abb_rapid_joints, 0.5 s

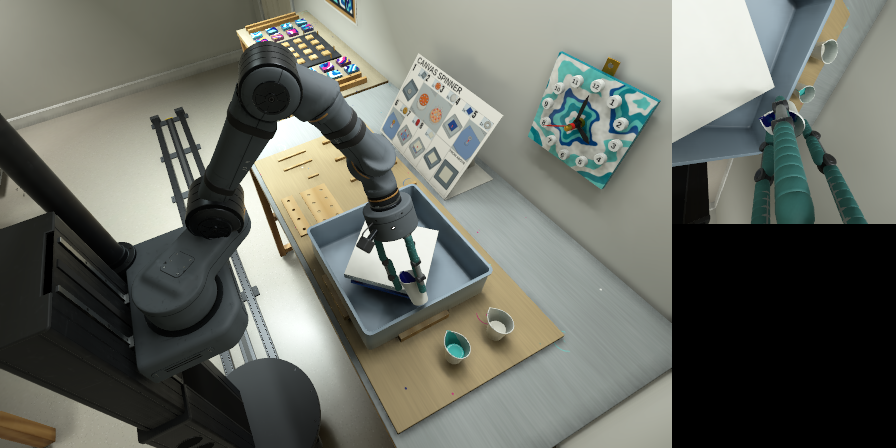R joints -38 54 27 122 -65 34 -44, 507 -122 1000, 8 -45 -89, 92 -30 24, 50. Torso joints 827. Base. Camera 233 -469 1737, 20 60 -77, 90 -42 -9
MoveAbsJ [-38.0,54.0,26.9,122.3,-64.7,34.5,-44.4], vmax, fine, tool0;
g_MoveTo 50.0;
Set_torso [827.3];
Set_base [0.0,0.0,0.0];

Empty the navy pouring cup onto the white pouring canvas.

MoveAbsJ [-57.1,51.0,40.0,110.8,-86.0,58.4,-24.6], vmax, fine, tool0;
g_MoveTo 48.4;
Set_torso [828.3];
Set_base [0.0,0.1,0.0];
